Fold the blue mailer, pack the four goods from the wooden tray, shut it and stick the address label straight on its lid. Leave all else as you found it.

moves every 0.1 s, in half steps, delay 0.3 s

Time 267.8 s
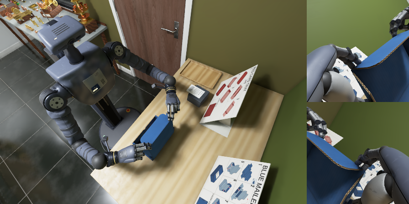C557 R471693299571567523567426505063t513511624i524591625m507587625r490540563l479539558e364722316 L506692344495566425488574567068t515495625i524412625m506412625r490460566l479461560e474713458

R469512531501508490500t502496500m500501500r500501500e440512528 L461512522488492498500t502495500m500503500r500500497l501499498
R462518536490504484500t502497500i499498500r500500501l500500501e432510532 L454518530486498486500t502498500r500500497l501499498
R461524535484500479500t502498500r500500502e437508544 L454522530484500479500t502500500i499502501m500501500r500500497l501499498
R462526533484500479500t503498500r500500502l501499502 L459528528484500479500t502503500i499500501r500499498l500500498
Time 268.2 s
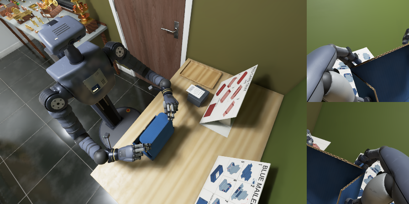C557 R471694302579556526561422484064t513510624i524591625m506587625r490541560l479540555e360727326 L503693344494556417470578555063t513491625i524411625m506413625r490460563l478461557e464719459

R462528531487500481500i500499500r500500502 L461528528486500483500t502503500m501499500r500499500
R463528529492500488500 L461528528491500490500t502503500r500499501l500501501
R464526527r500500501l500500501e455496535 L463528526t502503500r500500502l500501502
R466528529503500503500r500500501e449492520 L465528526502500504500t502501500r500500502
